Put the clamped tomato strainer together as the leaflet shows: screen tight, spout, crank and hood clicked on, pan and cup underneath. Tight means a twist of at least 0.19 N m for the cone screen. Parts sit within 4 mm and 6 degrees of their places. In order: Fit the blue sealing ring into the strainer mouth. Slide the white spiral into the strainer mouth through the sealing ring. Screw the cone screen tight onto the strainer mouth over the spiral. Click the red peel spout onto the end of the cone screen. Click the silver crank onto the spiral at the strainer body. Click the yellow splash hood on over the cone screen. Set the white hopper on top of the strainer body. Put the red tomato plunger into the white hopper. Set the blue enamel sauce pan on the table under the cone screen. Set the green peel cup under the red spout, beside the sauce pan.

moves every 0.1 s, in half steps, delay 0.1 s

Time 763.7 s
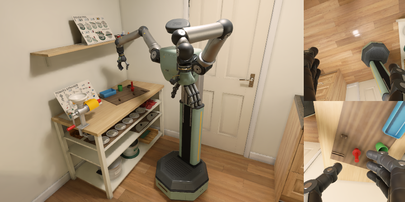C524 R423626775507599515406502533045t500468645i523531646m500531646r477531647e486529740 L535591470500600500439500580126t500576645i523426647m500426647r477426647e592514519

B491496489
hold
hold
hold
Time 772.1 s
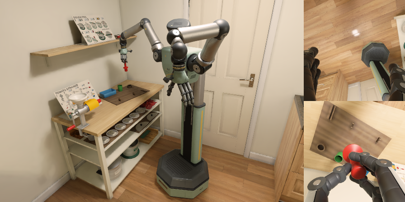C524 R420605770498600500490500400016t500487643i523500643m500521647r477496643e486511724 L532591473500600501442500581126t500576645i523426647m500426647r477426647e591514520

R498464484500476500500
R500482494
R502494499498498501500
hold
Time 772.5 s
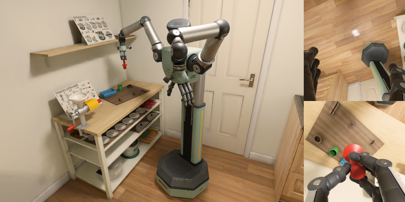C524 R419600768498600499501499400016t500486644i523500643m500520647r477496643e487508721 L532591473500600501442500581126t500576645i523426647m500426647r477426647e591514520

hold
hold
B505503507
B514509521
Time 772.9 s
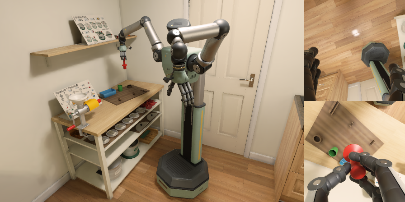C524 R418600767498600499502499400016t500486644i523499643m500520647r477496643e486509720 L533591473500600500441500581126t500576645i523426647m500426647r477426647e592514520

B525516535
B534522547
B540527557
B545532565
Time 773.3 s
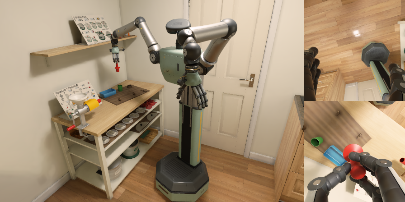C524 R396600730498600498515499401016t500486644i523499643m500520647r477496643e471508693 L551591454500600500431500572126t500576645i523426647m500426647r477426647e602515509

B549535571
B549535572
R506496504501500502500 B547533569
B544531565
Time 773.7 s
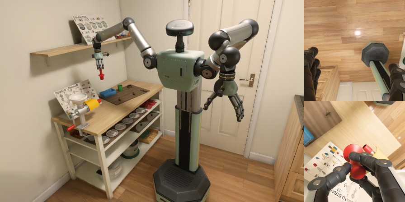C524 R373600664498600499536500407016t500486644i523499643m500520647r477496643e454508646 L583592429500600501417500555126t500576645i523426647m500426647r477426647e623514495

B539527558
B532521546
B524516535
B514509521
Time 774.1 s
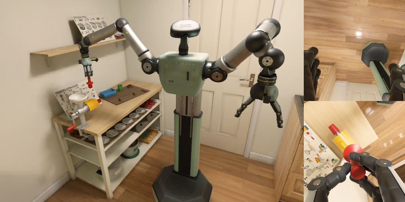C524 R366600618498600499550500413016t500486644i523499643m500520647r477496643e448508612 L609592417500600501409499542126t500576645i523426647m500426647r477426647e638514488

R500502511
hold
hold
hold
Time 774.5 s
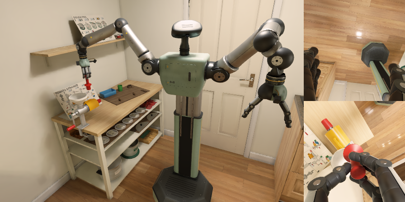C524 R365600617498600498551499414016t500486644i523499643m500520647r477496643e448508609 L611590418500600500409500541126t500576645i523426647m500426647r477426647e639514488

Rt500508498m500482493
hold
hold
Rt500510496i500499500r500499500
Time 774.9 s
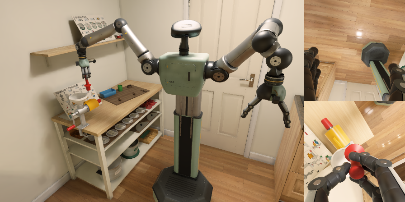C524 R365600615498600499551500414016t500485645i523499643m500519647r477496643e448508609 L611592416500600501409500541126t500576645i523426647m500426647r477426647e639514487

hold
hold
R485504501
R469510497
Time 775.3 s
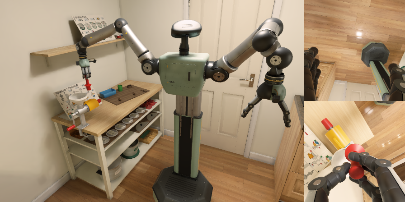C524 R364600616498600498551500414016t500485645i523499643m500519647r477495643e447509609 L611591418500600500409500541126t500576645i523426647m500426647r477426647e639514488

R447520495
R428528496
R418534497499500498500
R419536497 L501498504
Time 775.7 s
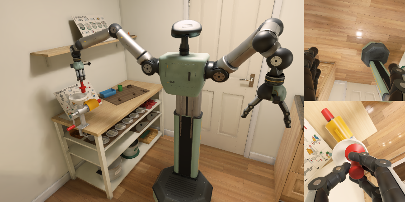C524 R349606614499600498551499414016t500485645i523499643m500519647r477495643e433520605 L611591417500600501409500541126t500576645i523426647m500426647r477426647e639514488

R444542500
R475546501
R496546500
R504544500
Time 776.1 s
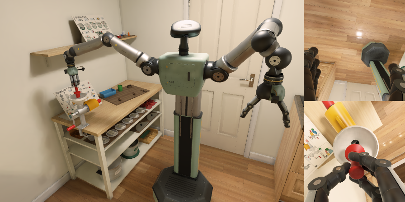C524 R340617614500600498551498414016t500485645i523499643m500519647r477495643e425531604 L611591417500600501409500541126t500576645i523426647m500426647r477426647e639514488

R504548500
R503550501
R501544502
R503530501
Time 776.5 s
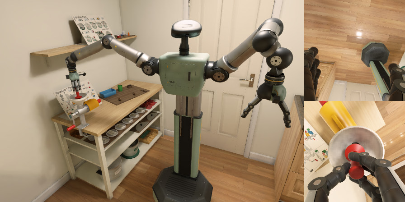C524 R340628614499600498551498414016t500485645i523499643m500519647r477495643e422535605 L611591417500600501409500541126t500576645i523426647m500426647r477426647e639514488

R504514500
hold
hold
hold
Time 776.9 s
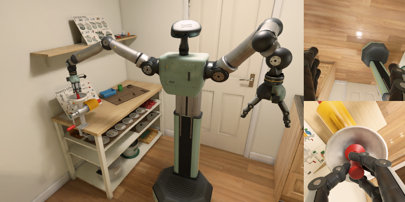C524 R341630614499600498551498414016t500485645i523499643m500519647r477495643e422536606 L611591417500600501409500541126t500576645i523426647m500426647r477426647e639514488

hold
hold
hold
hold
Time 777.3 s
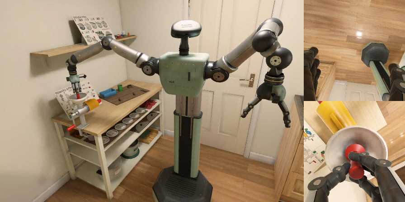C524 R340630614499600498551498414016t500485645i523499643m500519647r477495643e422536606 L611591417500600501409500541126t500576645i523426647m500426647r477426647e639514488

hold
R502498499
R504504499500502500500
R504508499
R502508499499500498500
R503506501
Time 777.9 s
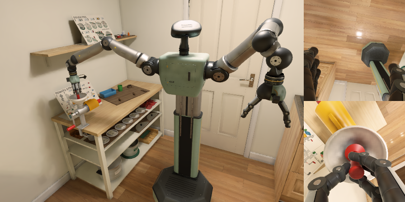C524 R340632613500600498550498413016t500485645i523499643m500519647r477495643e421537605 L611591417500600501409500541126t500576645i523426647m500426647r477426647e639514488

R504508500
R504508500
R504508500
R503508501
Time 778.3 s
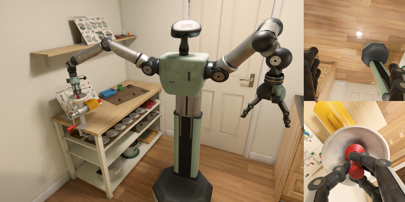C524 R340634613500600497550498414016t500485645i523499643m500519647r477495643e421539606 L611591417500600501409500541126t500576645i523426647m500426647r477426647e639514488

R503508501
R503508501
R503508501
R503508501
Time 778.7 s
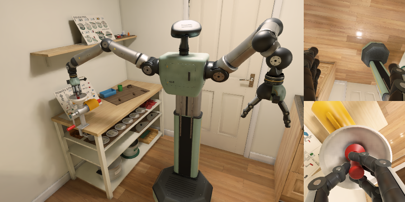C524 R340636613500600497550498414016t500485645i523499643m500519647r477495643e420540606 L611591417500600501409500541126t500576645i523426647m500426647r477426647e639514488

R505508502
R505506502
R503496501
hold
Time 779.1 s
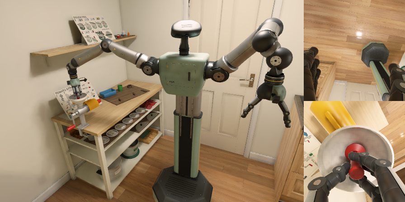C524 R340637613500600497550498414016t500485645i523499643m500519647r477495643e420540606 L611591417500600501409500541126t500576645i523426647m500426647r477426647e639514488

R503498501
hold
hold
hold
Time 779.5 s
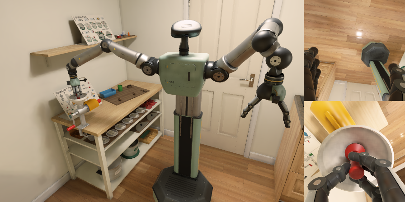C524 R340637613500600497550498414016t500485645i523499643m500519647r477495643e420540606 L611591417500600501409500541126t500576645i523426647m500426647r477426647e639514488

Rt500508497m500487496
Rt500502499m500496499
Rt500499500m500501500
Ri500501500r500501500
Rt500499500i500502500r500502500
Rt500499500m500501500
Rt500496500i500504501m500503500r500504501
Rt500492500i500512502m500507500r500512502
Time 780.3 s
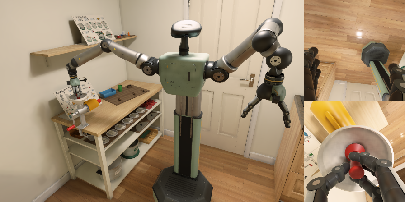C524 R340637613500600497550498414021t500483645i523500643m500522647r477497643e420540606 L611591417500600501409500541126t500576645i523426647m500426647r477426647e639514488

Rt500490500i500520503m500509500r500520503
Rt500489500i500522502m500510499r500525502
Rr500520502
Rt500496500i500509501m500503500
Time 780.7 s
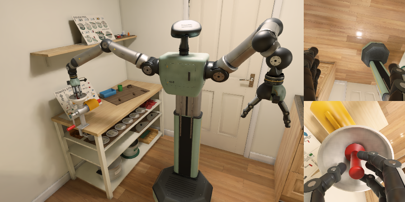C524 R340637613500600497550498414041t500473645i523520646m500532647r477518646e420540606 L611591417500600501409500541126t500576645i523426647m500426647r477426647e639514488

Rt500499500m500499500
hold
Rt500501500i500501500m500497500
Ri500501500m500497500r500501500
Rm500497500
Rm500497500
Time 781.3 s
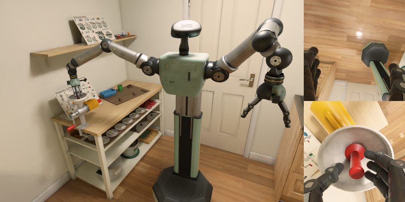C524 R340637613500600497550498414041t500471645i523527647m500530647r477527647e420540606 L611591417500600501409500541126t500576645i523426647m500426647r477426647e639514488

Rm500497500
hold
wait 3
R504478500t500498500i500502500m500502500r500502500
R507456502t500495500i500506500m500505500r500506500
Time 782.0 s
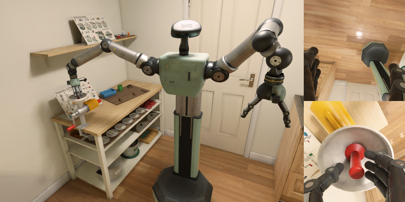C524 R340636613500600498550498414038t500471645i523527647m500527646r477527647e420539606 L611591417500600501409500541126t500576645i523426647m500426647r477426647e639514488

R520434497499498503500t500491500i500509500m500509500r500509500
R541428489499494503500t500489500i500511500m500511500r500511500
R576458480496488501500t500488500i500511500m500511500r500511500
R604498471494484502500t500488500i500512500m500512500r500511500
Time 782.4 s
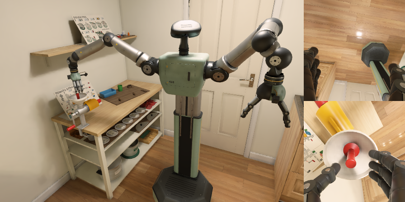C524 R349624610499600496555498416060t500461645i523538647m500538647r477538647e429526609 L611591417500600501409500541126t500576645i523426647m500426647r477426647e639514488

R616518466493482503500t500487500i500512500m500512500r500512500
R616520466493482503500t500487500i500512500m500512500r500512500e566450537
R616522466493482503500t500487500i500511500m500511500r500512500
R613520465493482503500t500488500i500511500m500511500r500511500e560474544
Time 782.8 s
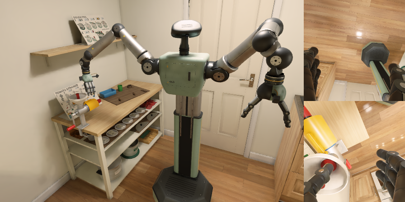C524 R374629603496600491566496425088t500447645i523553647m500553647r477553647e445514618 L611591417500600501409500541126t500576645i523426647m500426647r477426647e639514488

R609520465492482501500t500488500i500511500m500511500r500511500e557494564
R596518472494484500500t500488500i500512500m500512500r500511500e548514574
R572512481496488501500t500488499i500512499m500512499r500511499e533522564
R545508489498494501500t500490499r500509499e519520544
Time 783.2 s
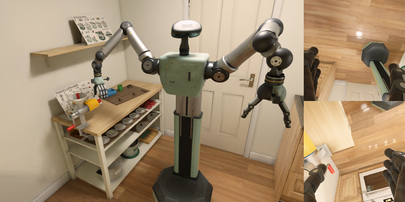C524 R395632597495599486574495433117t500433645i523567647m500567647r477567647e456516633 L611591417500600501409500541126t500576645i523426647m500426647r477426647e639514487

R521504494497496499500e506512521
R506500498499498498500i500502500m500502500e500504504
hold
hold
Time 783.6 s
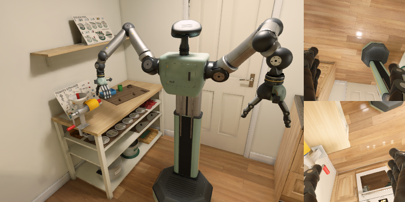C524 R397633595496599486575494434126t500427645i523572646m500572646r477572646e457517636 L611591417500600501409500541126t500576645i523426647m500426647r477426647e638514487

hold
hold
R501500504
hold
